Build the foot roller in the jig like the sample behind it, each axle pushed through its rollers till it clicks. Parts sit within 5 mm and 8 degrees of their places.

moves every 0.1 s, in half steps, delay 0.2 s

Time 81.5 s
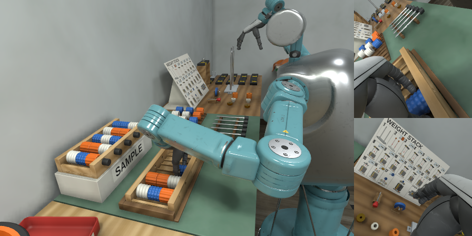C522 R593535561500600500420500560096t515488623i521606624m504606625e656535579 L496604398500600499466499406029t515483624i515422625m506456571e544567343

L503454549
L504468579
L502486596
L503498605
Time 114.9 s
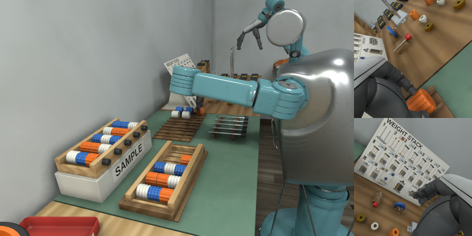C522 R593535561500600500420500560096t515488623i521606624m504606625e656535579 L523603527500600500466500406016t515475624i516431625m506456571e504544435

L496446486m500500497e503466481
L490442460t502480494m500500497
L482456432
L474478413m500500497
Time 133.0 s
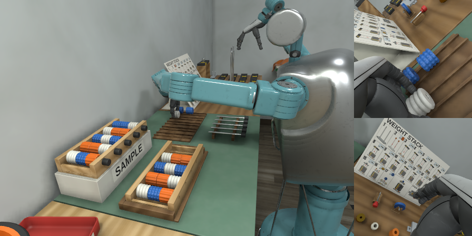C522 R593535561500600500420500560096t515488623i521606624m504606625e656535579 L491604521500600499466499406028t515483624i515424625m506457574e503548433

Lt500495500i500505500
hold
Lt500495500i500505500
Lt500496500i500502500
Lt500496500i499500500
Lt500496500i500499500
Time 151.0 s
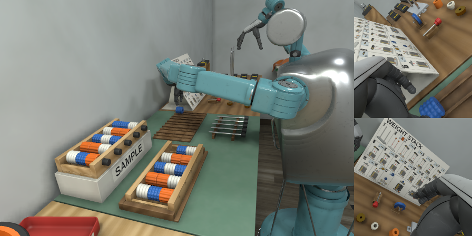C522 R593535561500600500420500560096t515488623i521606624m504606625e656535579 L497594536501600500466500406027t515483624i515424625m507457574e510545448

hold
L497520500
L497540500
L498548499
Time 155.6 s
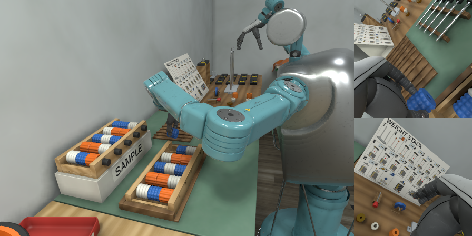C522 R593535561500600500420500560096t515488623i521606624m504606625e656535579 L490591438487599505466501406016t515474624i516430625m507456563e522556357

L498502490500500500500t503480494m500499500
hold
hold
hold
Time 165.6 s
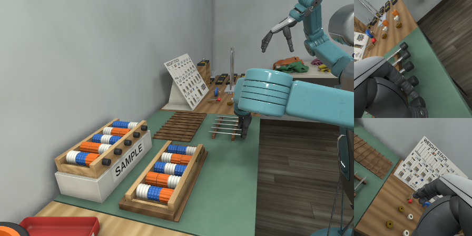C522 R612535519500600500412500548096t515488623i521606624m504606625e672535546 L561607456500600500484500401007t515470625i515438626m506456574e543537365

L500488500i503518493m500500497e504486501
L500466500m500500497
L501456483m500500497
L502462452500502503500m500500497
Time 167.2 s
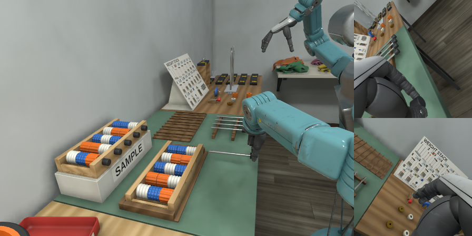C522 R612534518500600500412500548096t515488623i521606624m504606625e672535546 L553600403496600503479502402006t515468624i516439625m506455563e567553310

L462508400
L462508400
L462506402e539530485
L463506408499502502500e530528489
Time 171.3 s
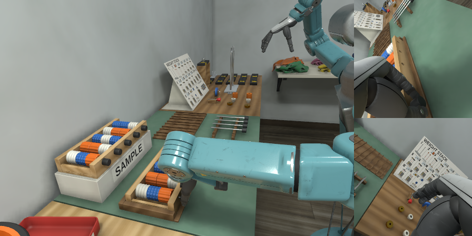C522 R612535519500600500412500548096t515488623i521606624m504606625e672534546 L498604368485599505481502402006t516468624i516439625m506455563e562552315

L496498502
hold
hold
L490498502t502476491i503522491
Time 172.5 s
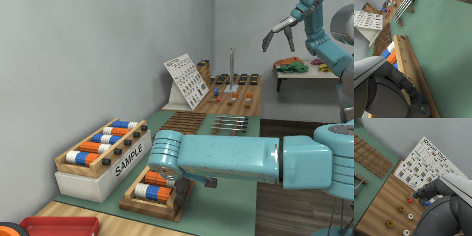C522 R613534518499600500412500548096t515488623i521606624m504606625e672534546 L495604369487599505480502402005t520468624i518441625m506455563e558551320

L494498498
L507498495
L514498493
L510498495
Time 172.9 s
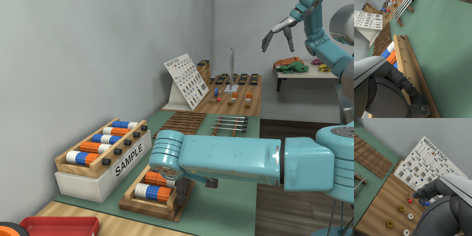C522 R613535519500600500412500548096t515488623i521606624m504606625e672535546 L496604369486599505480502402005t519468624i517441625m506455562e559551319

L507498498
L504498498
hold
hold
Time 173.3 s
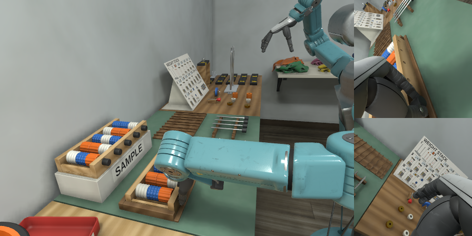C522 R612535519500600500412500548096t515488623i521606624m504606625e672534546 L497604368484599505481502402005t516467624i516440625m506455562e561552316

Lt504465483i507534482
Lt501486495i502514495
Lt500501500i500499500
Lt500501500i500499500
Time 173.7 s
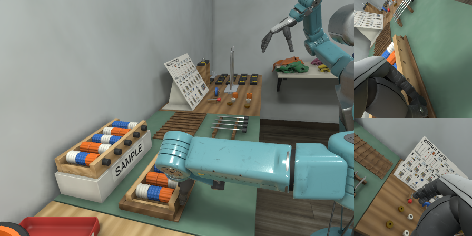C522 R612535519500600500412500548096t515488623i521606624m504606625e672534546 L497604368484599505481502402005t516467624i516440625m506455562e562552316

Lt500502500i500499500
Lt500502500i500499500
Lt500506500i500497500m500500501
Lt500508500i500492499m500501505
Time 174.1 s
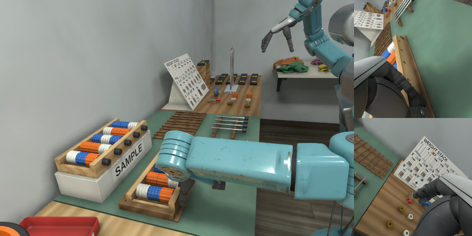C522 R612535519500600500412500548096t515488623i521606624m504606625e672534546 L498604368484599505482502402009t516469624i515436626m506455562e562552315

Lt499506500m500501504
Li500497500m500502508
L500498500m500501507
L504480501m500500506
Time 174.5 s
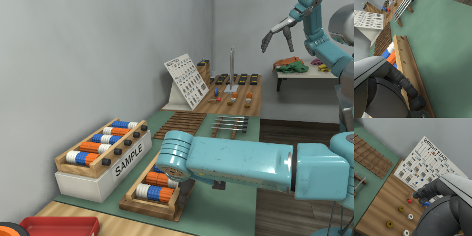C522 R612535519500600500412500548096t515488623i521606624m504606625e672534546 L498604368484599505482502402017t516476624i515431625m506456565e562552315

L508460506m500500502
L526460535500500497500m500499502
L547476566t500499500
L558490583498500496500
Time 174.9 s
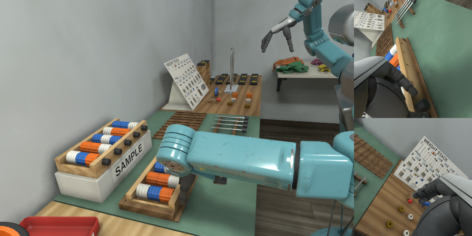C522 R612535519500600500412500548096t515488623i521606624m504606625e672534546 L498600368484599505482502402019t515477624i515430625m506457573e563551315

L560498590498500496500
L560502593500500494500e488488511
L561502591500500494500e484482518
L560500590500500494500e481480523
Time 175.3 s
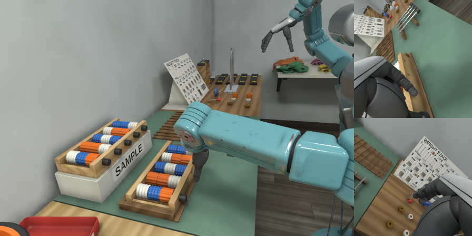C522 R612535519500600500412500548096t515488623i521606624m504606625e672534546 L510597385487599504482501402018t515477624i515430625m506456574e563551315

L560502590e476478532
L561502591501500496500e476476540
L561500591500498494500e471472546
L560500590e469472555
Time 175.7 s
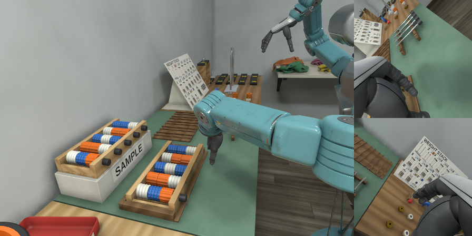C522 R612535519500600500412500548096t515488623i521606624m504606625e672534546 L521597402490599503482501402018t515476624i515430625m506456574e558546320

L559500592500500497500e470468564
L561502591500500494500e472464573
L561502591500500494500e475462579
L560500590501500496500e480464585
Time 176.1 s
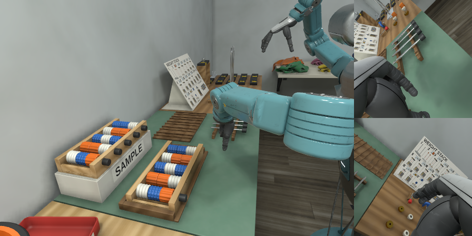C522 R612534518500600500412500548096t515488623i521606624m504606625e672534546 L536597425493600502483501401018t515476624i515430625m506456574e552540332

L560500590498500496500
L560500590498498496500
L560502590501498496500e498470598
L554502582501500496500e503476589
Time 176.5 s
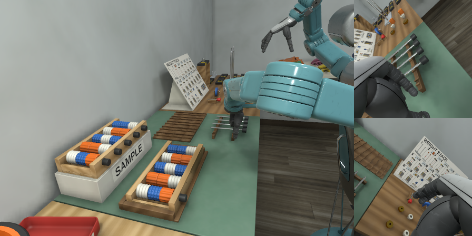C522 R612534518500600500412500548096t515488623i521606624m504606625e672535546 L550597444497600500483500401018t515476624i515430625m506456574e547531352

L544500569e508482580
L534500553500500497500
L523500535
L511500518
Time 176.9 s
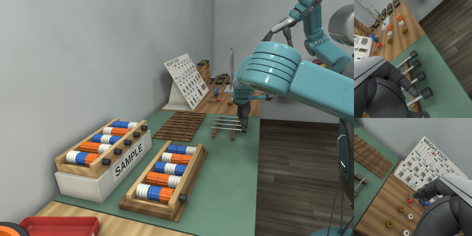C522 R612534519500600500412500548096t515488623i521606624m504606625e672534546 L561598462499600500483499401018t515476624i515430625m506456574e548526371

L503500505
hold
hold
L498518499
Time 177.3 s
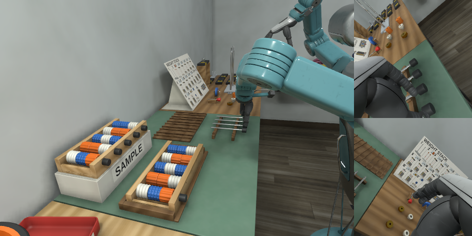C522 R612535519500600500412500548096t515488623i521606624m504606625e672535546 L565598467500600499484499401018t515476624i515430625m506456574e548525377

L500536497502500501500
L500542497
L500536500
L500522500e499504507
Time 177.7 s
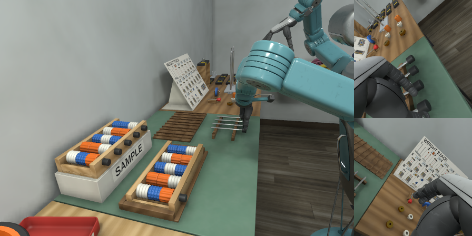C522 R612535519500600500412500548096t515488623i521606624m504606625e672535546 L564602467500600500484500401018t515476624i515430625m506456574e548526378

Le502496501
hold
hold
Lt500498500i500503500
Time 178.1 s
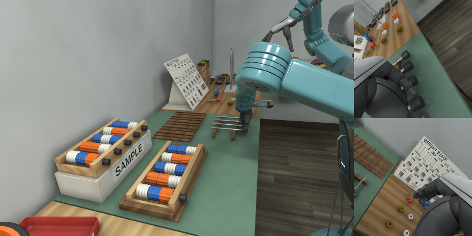C522 R612534519500600500412500548096t515488623i521606624m504606625e672535546 L564607467500600500484500401018t515476624i515430625m506456574e548528379

Lt500496500i500505500
Lt500496500i500505500
Lt500496500i500505500
Lt500496500i500505500
Li500505500
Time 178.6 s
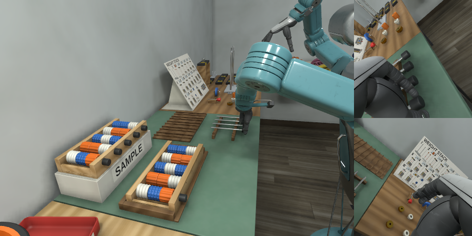C522 R612535519500600500412500548096t515488623i521606624m504606625e672534546 L564607467500600500484500401013t515473624i515434626m506456574e548528379

Lt499497500i500506500
Lt500498500i501504499
Lt501490497i502511496m500500498
Lt502483494i503517493m500500497
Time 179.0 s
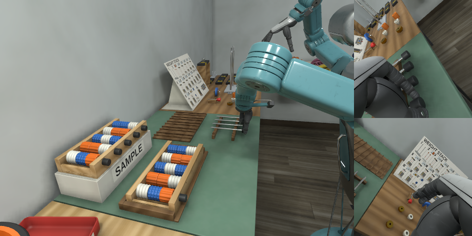C522 R612535519500600500412500548096t515488623i521606624m504606625e672534546 L564606467500600500484500401008t515470624i515438626m506456574e548527379

L500498500t502481494i503518493m500500497
L501476498t502481494i503519493m500500497
L499456492m500500497
L495458462m500500497
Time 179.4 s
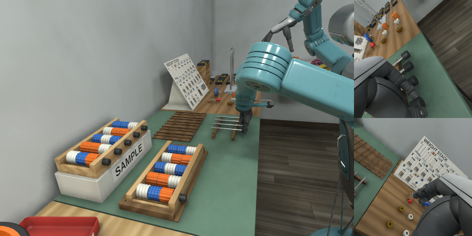C522 R612535519500600500412500548096t515488623i521606624m504606625e672534546 L564606467500600500483500401006t515469624i516440625m507456572e548528379

L494470430502500501500m500500497e505480420
L494484405502502504500
L496496394m500500497e504516388
L494504390499502502500e504540375
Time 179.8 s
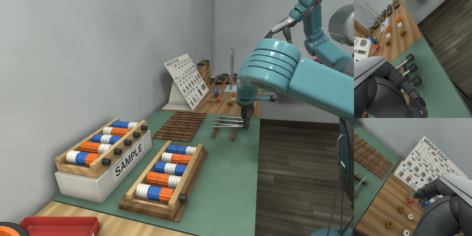C522 R612535519500600500412500548096t515488623i521606624m504606625e672535546 L564598459499600501484501401006t516469624i516440625m507456568e548524369

L489504389500504503500m500500497e515550374
L485504391e525566374
L480506391499502502500
L471508392m500499498
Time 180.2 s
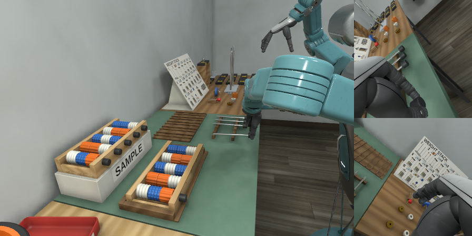C522 R612535519500600500412500548096t515488623i521606624m504606625e672535546 L562598435497600502482501402006t516469624i516440625m507456565e550531342

L469506395
L466508395
L462510397
L460510395
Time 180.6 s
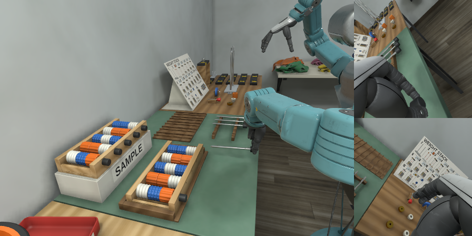C522 R612535519500600500412500548096t515488623i521606624m504606625e672535546 L557599412496600502481502402006t516469624i516440625m507455563e561546317

L460508395
L460508395
L461508401
L467508415
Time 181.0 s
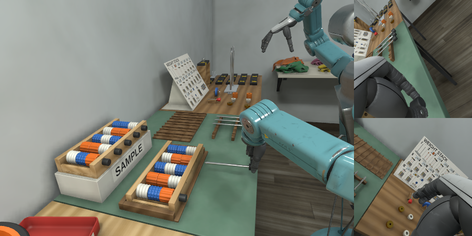C522 R612535519500600500412500548096t515488623i521606624m504606625e672535546 L549601390496600502481502402006t516469624i516440625m507455562e576560304

L474506431
L482504450
L487502468500500500500
L493500484
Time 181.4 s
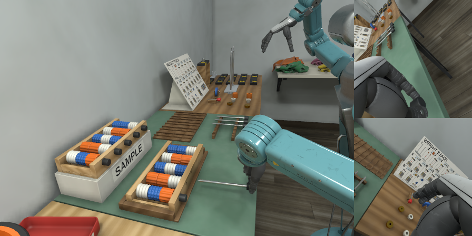C522 R612535519500600500412500548096t515488623i521606624m504606625e672535546 L542603372496600502481501402006t516469624i516440625m507455562e586566299

hold
hold
hold
L486498507
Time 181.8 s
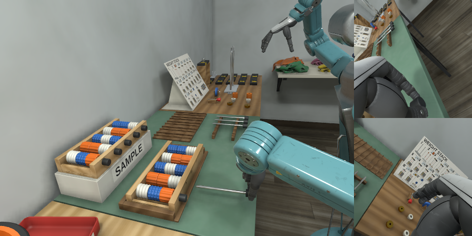C522 R612535519500600500412500548096t515488623i521606624m504606625e672535546 L540603367496600502481502402006t516469624i516440625m507455562e587567299

L476498513
L473498514
L475500511499500502500
L477500509
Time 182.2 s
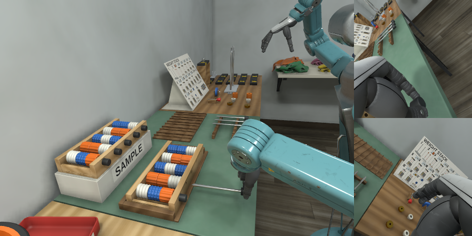C522 R612535519500600500412500548096t515488623i521606624m504606625e672535546 L537603369496600502481501402006t516469624i516440625m507455562e585565300

L478500507
L485500506
hold
hold
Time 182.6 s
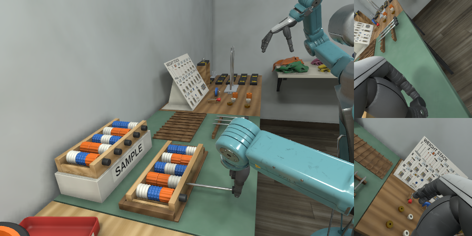C522 R612535519500600500412500548096t515488623i521606624m504606625e672535546 L532603371496600501481501402006t516469624i516440625m507455562e580562302

hold
L496500502502500504500
L493502502504500508500
L492504504502498510500
L490504505502498510500
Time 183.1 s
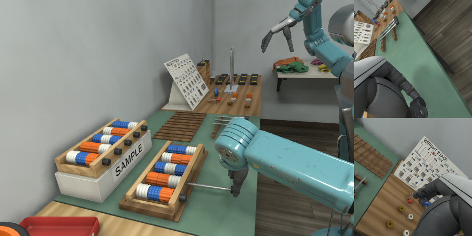C522 R612535519500600500412500548096t515488623i521606624m504606625e672535546 L531603371495600502481501402006t516469624i516440625m507455562e579562302

L488504505504500511500
L482504506504500511500
L474502509
L464502514502500504500
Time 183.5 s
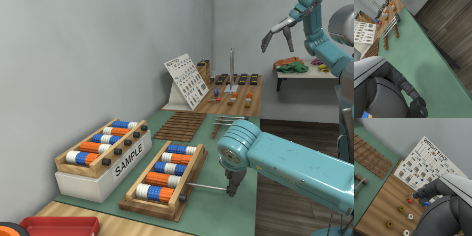C522 R612535519500600500412500548096t515488623i521606624m504606625e672535546 L529604372487599504481502402006t516469624i516440625m507455562e580562301

L456500515
L452500517
L450500518
L449500520
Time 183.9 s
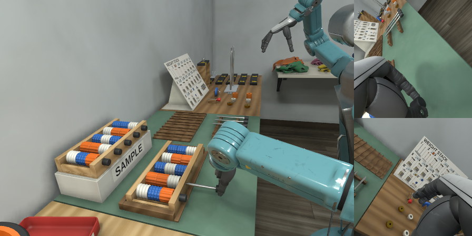C522 R612535519500600500412500548096t515488623i521606624m504606625e672535546 L521604375484599505481502402006t516469624i516440625m507455562e575559304

L450500518e460472532
L453500515e463472531
L460498513500498503500
L470500511
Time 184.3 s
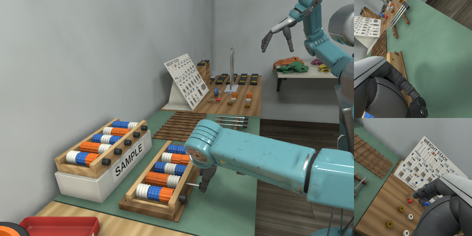C522 R612535519500600500412500548096t515488623i521606624m504606625e672534546 L511604379484599505481502402006t516469624i516440625m507455562e567554311

L474498509
L477498509
L485500506
hold
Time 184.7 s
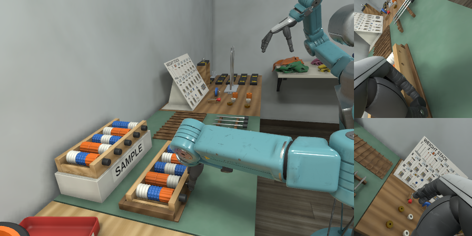C522 R612535518500600500412500548096t515488623i521606624m504606625e672535546 L503604381484599505482502402006t516468624i516440625m507455562e561551316

hold
hold
L490498502t502477491i503523490m500500501
L482498506t504464483i507534481
